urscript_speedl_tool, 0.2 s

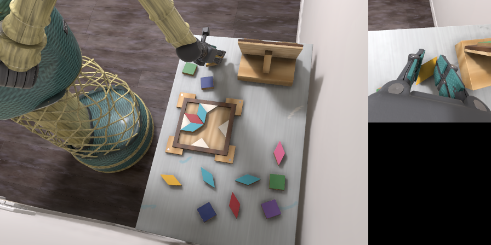R -48 1031 712, 34 83 44, 80 0 -60, 33. Camera 1077, -15 91 38, 99 17 0

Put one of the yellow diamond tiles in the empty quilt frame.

speedl(in_tool([-0.017, 0.037, -0.139, 0.07, 0.00, -0.10]), a=5)
rq_move(201)
